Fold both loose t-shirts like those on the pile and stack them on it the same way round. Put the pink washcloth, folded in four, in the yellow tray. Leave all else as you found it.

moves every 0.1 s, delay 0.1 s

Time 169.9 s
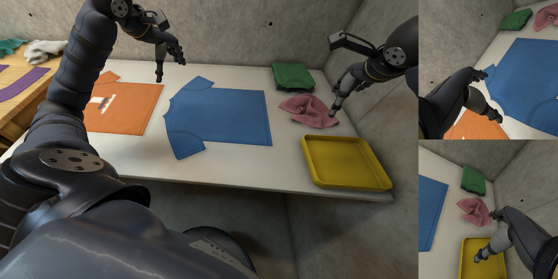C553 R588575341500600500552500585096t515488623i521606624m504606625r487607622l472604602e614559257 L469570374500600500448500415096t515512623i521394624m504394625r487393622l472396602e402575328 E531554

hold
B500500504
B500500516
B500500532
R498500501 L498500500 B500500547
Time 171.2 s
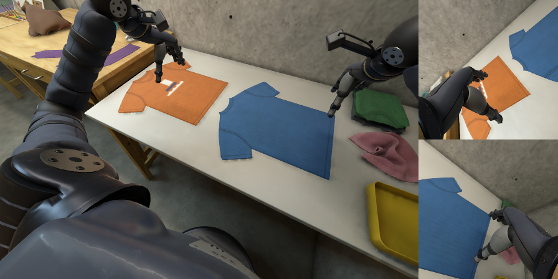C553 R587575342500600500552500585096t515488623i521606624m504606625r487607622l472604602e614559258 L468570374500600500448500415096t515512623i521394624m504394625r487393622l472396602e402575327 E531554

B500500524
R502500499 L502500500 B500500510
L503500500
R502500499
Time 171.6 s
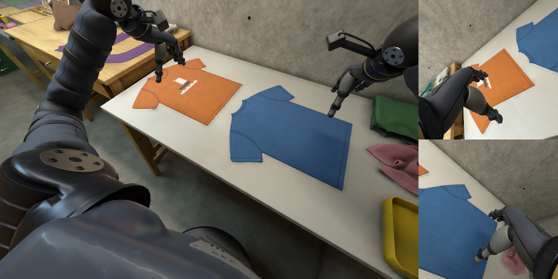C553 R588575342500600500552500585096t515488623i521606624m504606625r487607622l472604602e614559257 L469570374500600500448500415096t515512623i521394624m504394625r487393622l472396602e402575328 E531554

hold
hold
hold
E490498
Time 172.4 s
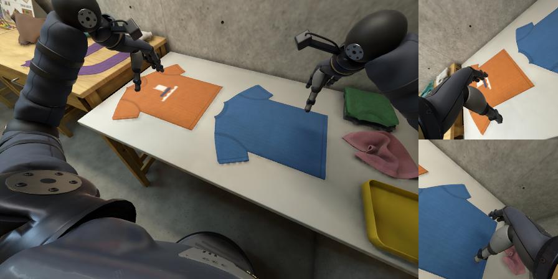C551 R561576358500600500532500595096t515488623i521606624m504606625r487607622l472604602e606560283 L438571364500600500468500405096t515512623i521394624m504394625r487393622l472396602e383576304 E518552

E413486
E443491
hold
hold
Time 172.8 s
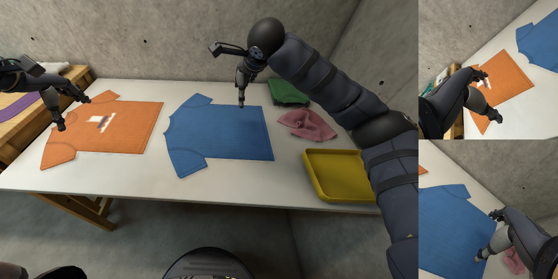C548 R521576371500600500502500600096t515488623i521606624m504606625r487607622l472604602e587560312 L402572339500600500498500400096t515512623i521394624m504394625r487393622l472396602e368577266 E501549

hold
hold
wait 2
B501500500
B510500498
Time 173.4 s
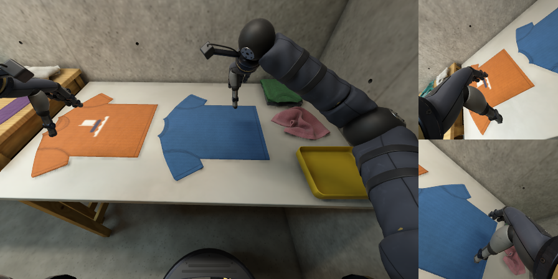C548 R520576371500600500501500600096t515488623i521606624m504606625r487607622l472604602e586561313 L401572338500600500499500400096t515512623i521394624m504394625r487393622l472396602e367577264 E500549

B524500496
B536500493
B539500492
B533500493
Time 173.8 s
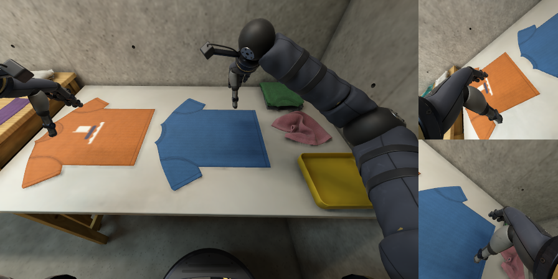C548 R520577371500600500501500600096t515488623i521606624m504606625r487607622l472604602e586560312 L401572338500600500499500400096t515512623i521394624m504394625r487393622l472396602e367577263 E500549

B517500496
hold
hold
hold
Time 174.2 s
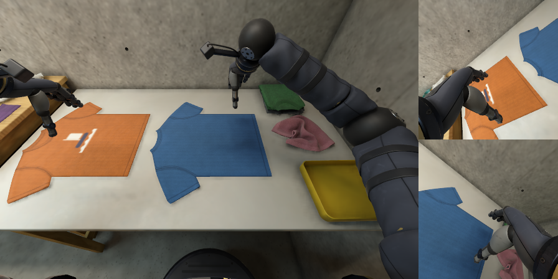C548 R520576371500600500501500600096t515488623i521606624m504606625r487607622l472604602e586561313 L401572338500600500499500400096t515512623i521394624m504394625r487393622l472396602e367577265 E500549

hold
hold
hold
hold
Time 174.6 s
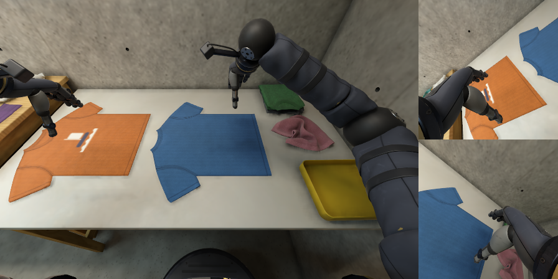C548 R520577371500600500501500600096t515488623i521606624m504606625r487607622l472604602e586560312 L401572338500600500499500400096t515512623i521394624m504394625r487393622l472396602e367577264 E500549

hold
hold
R506504493500493500500t500502501i500498501m500498500r500498500l500498501 L513504496500505500500t500498501i500502501m500502500r500503500l500502501e496494493
R512507484500486500500t500510501i500490501m500489500r500489500l500492504 L527508490500511500500t500490501i500510501m500511500r500511500l500508504e495494491
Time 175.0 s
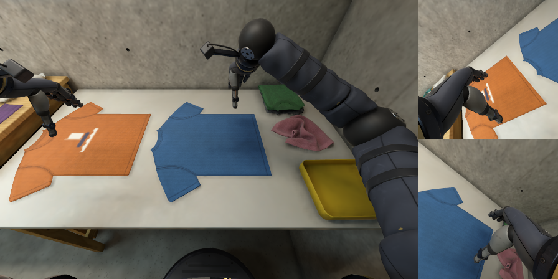C548 R520577370500600500497500600096t515488623i521605624m504606625r487606622l472604603e588561311 L403573337500600500496500400096t515512623i521395624m504394625r487394622l472396603e367576263 E500549

R516508479500484500500t500511501i500489501m500488500r500488500l500492504 L533510486500513500500t500489501i500511501m500512500r500512500l500508504
R516509481500484500500t500513500i500488500m500488500r500489500 L532510487500513500500t500487500i500512500m500512500r500512500
R513511483500483500500t500512500i500489500m500488500r500488500l501494503 L530512489500512500500t500488500i500511500m500512500r500512500l501506503
R512511483499483500500t500513500i500488500m500488500r500488500l501488503 L529512489500512499500t500487500i500512500m500512500r500512500l501512503
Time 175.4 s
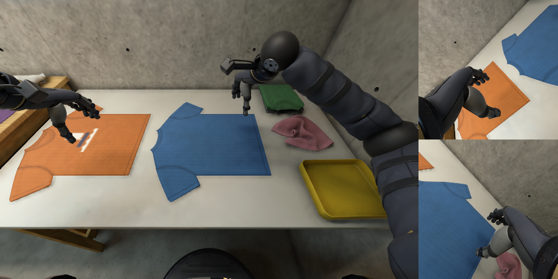C548 R526581362500600500472500596072t515504624i521590625m504591625r488591622l472595607e599566305 L416577332499600500477500403072t515496624i521410625m504409625r488410622l472405607e367577262 E500549

R512511482499484500500t500514500i500488500m500488500r500488500l500482502 L529512488500512499500t500486500i500512500m500512500r500512500l500518502
R512510482500485501500t500512500i500489500m500488500r500488500l500486501 L529512488500512500500t500488500i500511500m500512500r500511500l500514501
R512511483500485501500i500497500m500498500r500495500l500496500 L529513489500512500500i500503500m500502500r500505500l500504500
R511512484500484500500t500499500i500497500m500498500r500498500l500498500 L528514490500511500500t500501500i500503500m500502500r500502500l500502500
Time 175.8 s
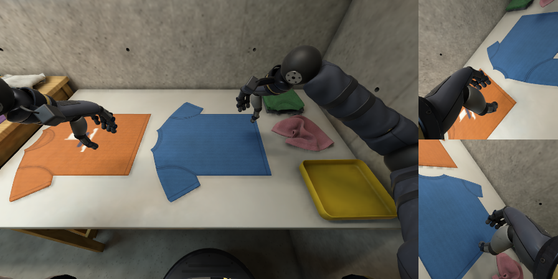C548 R531586354500600500451500587044t515518624i521577626m504577625r488577622l472578609e608569297 L429583327500600500460500408044t515482624i521423626m504423625r488423622l472422609e369582264 E500549

R510513485500484500500t500503500i500496500m500498500r500498500 L526514490499510500500t500497500i500504500m500502500r500502500
R509513484499485500500t501517496i500488498m500492498 L526514489500510500500t501483496i500512498m500508498
R509513484499485500500t500504500i500497500m500499500 L526514490500511499500t500496500i500503500m500501500
R508513485500485500500t500497500i500502500m500499500 L525515490500510499500t500503500i500498500m500500501
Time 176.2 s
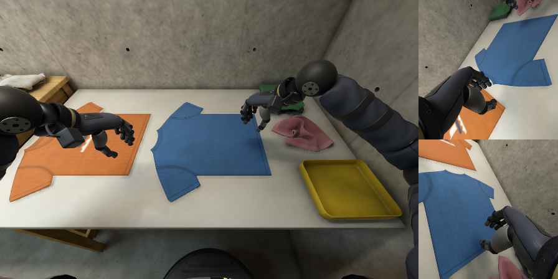C548 R535592347500600500432500573028t516528623i521569625m504573624r488575622l472577609e615572289 L440589322500600500446500416028t516472623i521431625m504427624r488425622l472423609e372586266 E500549

R507513486500486500500t499491502m500501501 L524515490500509500500t499509502m500499501
R506514486500486500500 L524515490500510500500e511515506
R506515486500485500500 L524516491500510500500
R506515486499485500500 L523517491500509500500
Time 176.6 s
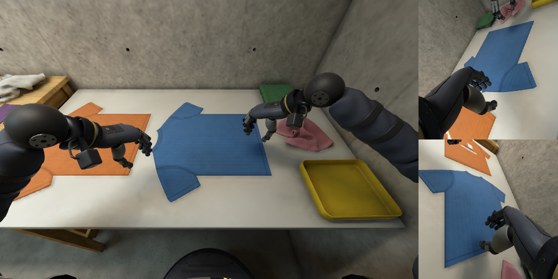C548 R538598341500600500417500556040t515519625i521574625m504574625r488575622l472577609e619574283 L451596318500600500434500425040t515481625i521426625m504426625r488425622l472423609e377592269 E500549

R506515486499486500500 L522517491500509500500
R506516486500486500500 L522517491500509500500
R506517487500486500500 L522518491500508500500
R505517487500486500500 L522519491500508499500
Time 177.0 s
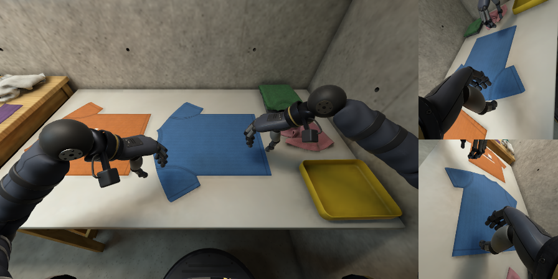C548 R541605335500600500407500537040t515519625i521574625m504574625r488575622l472577609e622575278 L460603314499600500425500434040t515481625i521426625m504426625r488425622l472423609e381598270 E500549

R505518487500487500500 L521519491500508499500
R504518488500487500500 L520519491500508500500
R504519488499487500500 L520520492500508500500
R503519488499486500500e502502496 L520521492500507500500
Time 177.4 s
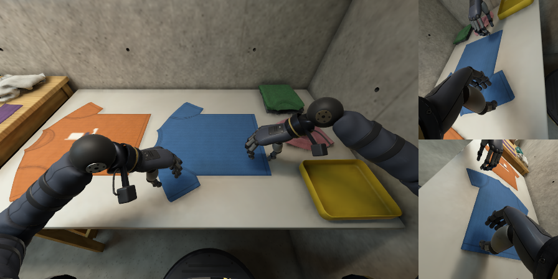C548 R542613330500600500402500518040t515519625i521574625m504574625r488575622l472577609e623578274 L469612310500600500418500443040t515481625i521426625m504426625r488425622l472423609e386603270 E500549

R503519489500486500500 L519521492500507500500
R502518490500488500500 L517520493500506500500
R501512493500493500500 L510512496500504500500
L504504498
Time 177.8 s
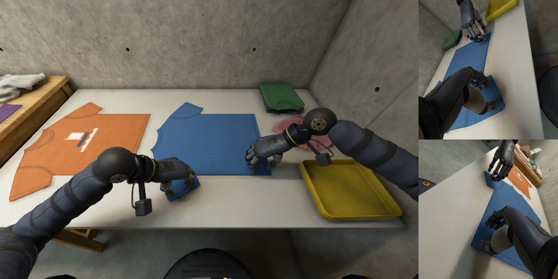C548 R543620325500600500400500501040t515519625i521574625m504574625r488575622l472577609e623579273 L476620307499600500413499451040t515481625i521426625m504426625r488425622l472423609e390608269 E500549

hold
hold
R500502500 L499502500
R500505500 L499504500500500499500
R500506500500500501500 L500506500
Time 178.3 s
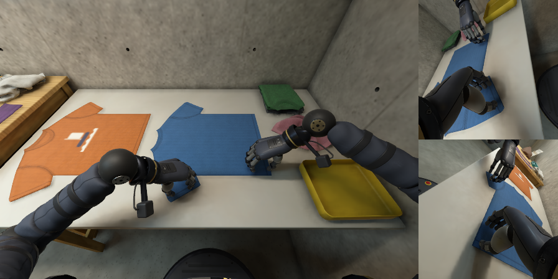C548 R543620325500600500400500501040t515519625i521574625m504574625r488575622l472577609e623579273 L476620307500600500413500451040t515481625i521426625m504426625r488425622l472423609e389608268 E500549

R500505500 L500506500501500499500
R500505500500500501500 L500505500
R500505500 L500505500
R500504500
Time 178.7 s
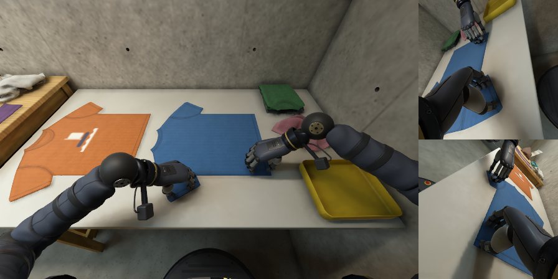C548 R543622326499600500400499501040t515519625i521574625m504574625r488575622l472577609e623580272 L476622307501600501413501451040t515481625i521426625m504426625r488425622l472423609e389608266 E500549

hold
Lm500499500
Rt501501500 Li500499500
Rm500501500
Lt501499499
Rt501506500i500495500m500495500r500495500l500495500 Lt501494499i500504500m500505500r500505500l500505500
R499503500m500495500 L501503501t500495500
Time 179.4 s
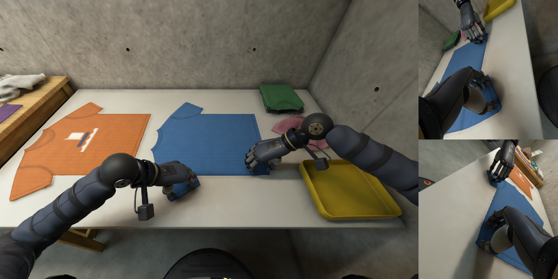C548 R543622326499600500400499501040t515519624i521574625m504574625r488575622l472577609e623580273 L476623308501600501413501451040t515481624i521426625m504426625r488425622l472423609e389608266 E500549

R497503500t500506500m500495500r500495500l500495500 L502503501i500504500r500505500l500505500
R497504500t500505500i500495500m500495500r500495500l500495500 L502503502t500497500i500504500m500505500r500505500l500505500
R497504500t500505500m500495500r500495500l500495500 L502503502t500496500i500504500m500505500r500505500l500505500
R497504500t500506500i500495500m500495500r500495500l500495500 L502504502i500504500m500505500r500505500l500505500
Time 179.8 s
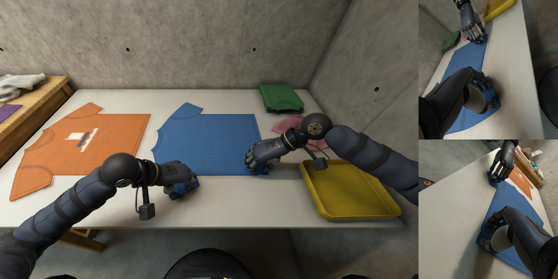C548 R543622326499600500400499501030t515523625i521567625m504568625r488568622l472570609e623580273 L477623308501600501413501451031t515477624i521431625m504432625r488432622l472430609e390609267 E500549

R497504500t500506500i500495500m500495500r500495500l500495500 L502504502t500496500i500504500m500505500r500505500l500505500
R497504500t501507500i500495500m500495500r500495500l500495500 L502503502t501496500i500504500m500505500r500505500l500505500
R497504500t501507500i500495500m500495500r500494500l500495500 L502504502t501495500i500504500m500505500r500505500l500505500
R497504500t501508499i500495500m500494500r500494500l501495500 L502504502t501495500i500504500m500505500r500505500l501505500
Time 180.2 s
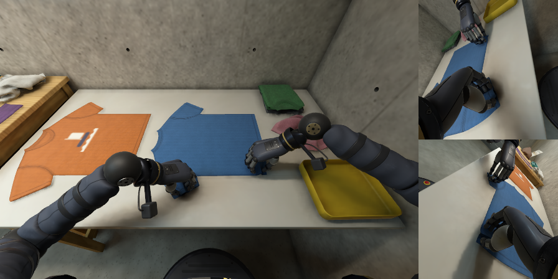C548 R541622326499600501400499501020t514527625i521562625m504562626r488561622l472563609e622580274 L478623309501600501413502451022t514474624i521436625m504437625r488438622l472437609e391609268 E500549

R497504500t501508499i500495500m500494500r500494500l501495500 L502504501t501495500i500504500m500505500r500505500l501505500
R496504500t501508500i500495500m500494500r500494500l500495500 L502504502t500495500i500504500m500505500r500505500l500505500
R496504500t500506500i500494500m500494500r500494500l500495500 L502504502t500495500i500504500m500505500r500505500l500505500
R497504500t500506500i500494500m500494500r500494500l500495500 L502504502t500494500i500504500m500505500r500506500l500505500
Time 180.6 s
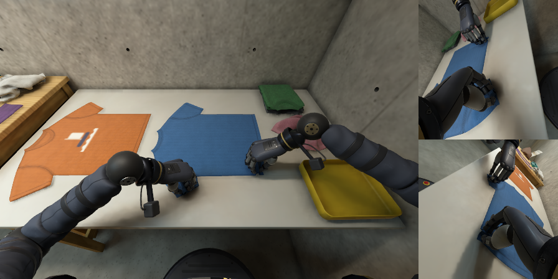C548 R540622326499600501400499501007t515534625i521556626m504555626r488554622l472557609e621581275 L479622309501600501413502451013t515469625i521441625m504443625r488444622l472443609e392610269 E500549

R498505500t500502499i500494499m500494499r500494500l500495500 Lt501494500i500504501m500505500r500506500l500505500
R498505500i500493498m500493499l500495500 L500504501t501494500i500504501m500505500r500506500l500505500
Rt501513496i499493498m500496498l500496500 L500504501t501493500i500505500m500505500l500504500
Rt503528490i499487495m501494496 Lt501493499i500507499m500506499
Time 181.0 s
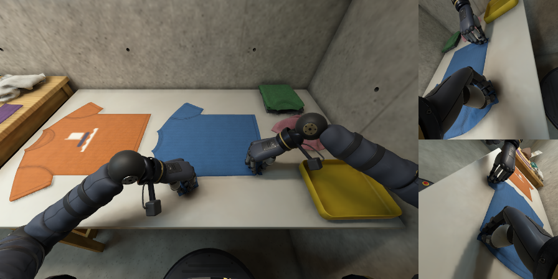C548 R539622326499600501400499501003t514533625i521551626m504550626r487547622l472551609e621581275 L480622310501600501413502451003t515464625i521445626m504448626r487451622l472449609e393610270 E500549

Rt505540481i498481490m501491494 Lt500494499i500507498
Rt506541479i497479489 Li500504499m500502499
Rm501489494 Lt502479493i499510496m501506497
Lt504465485i498516493m501509495
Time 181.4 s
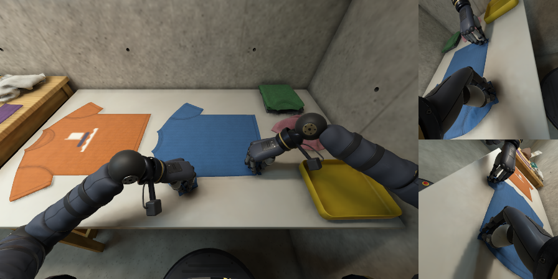C548 R539622326498600501400498501000t514537625i522552626m503551626r488547622l472549609e621581275 L480622310501600501413502451001t514464626i521448626m504449626r487453622l472451609e393610270 E500549

Lt506458477i498522489m501512493
hold
R501504499499500500500 Lt507459478
hold
L499504499499500500500
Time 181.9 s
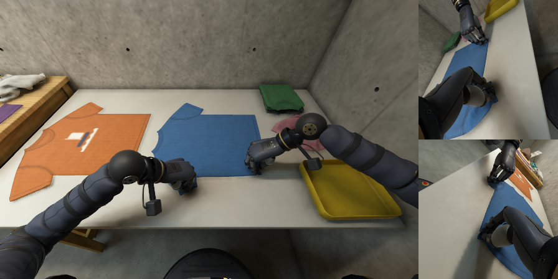C548 R539622326498600501400498501000t515537625i522552626m505552626r488547622l472549609e621581275 L480622310501600501413502451000t514462625i521447626m504450626r487453622l472451609e393610269 E500549

R500503500 L499502500
R500499500498500499500 L499495501m501513493
R500495501496500499500 L500488502499502501500
R500492503495500499500 L500483504499503501500
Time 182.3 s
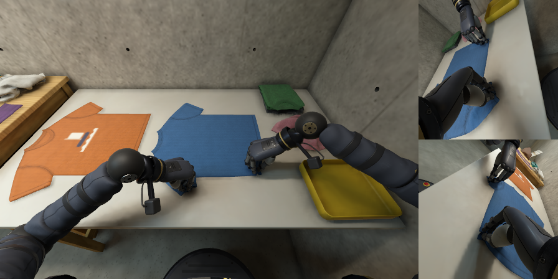C548 R539621326499600498400499501000t515537625i522552626m505552626r488547622l472549609e621581276 L480620310501600500412501452000t514461625i521447626m503450626r487453622l472451609e393609271 E500549

R500491504495500500500 L499482507500503501500
R500491505496500500500 L499482508500503501500
R500492505495500499500 L500483509500504500500
R500492506495500499500 L500483510500505500500
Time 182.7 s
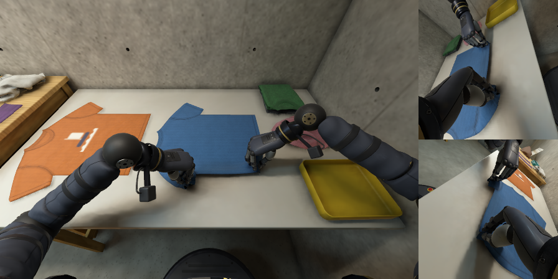C548 R539618327500600491400500501000t515537625i522552626m505552626r488547622l472549609e618580280 L479612313500600500410500457000t515461625i521447626m503450626r487453622l472451609e395606279 E500549

R500492507494500500500 L499483512500505500500
R500492508494500500500 L499483514500505500500e507493515
R500493509494500500500 L499484516500506500500
R500494511493500500500 L500485520500507500500t506460478
